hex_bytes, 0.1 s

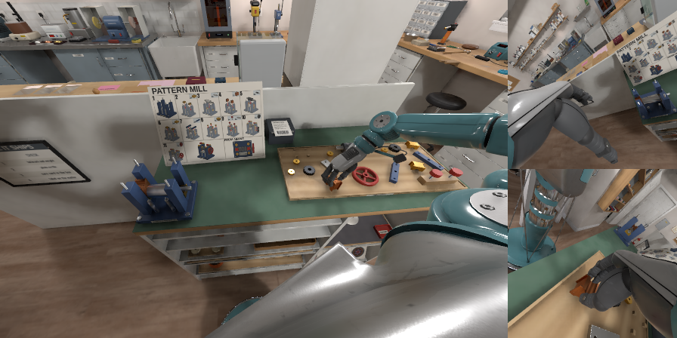R 287 475 373, 1 100 0, -96 0 -28, 23, tips 15 27 124, 24 65 126, 6 66 125. L -375 57 110, 0 100 0, 50 0 -87, 96, tips 15 12 123, 21 -106 124, 4 -106 125. Base. Head -30 48. Camera 1379, 0 74 67, 100 0 0

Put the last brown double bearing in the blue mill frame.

800800800800800800E8D800800800800800800800800800800800800800800800000800800800800800800800800800800800800800800
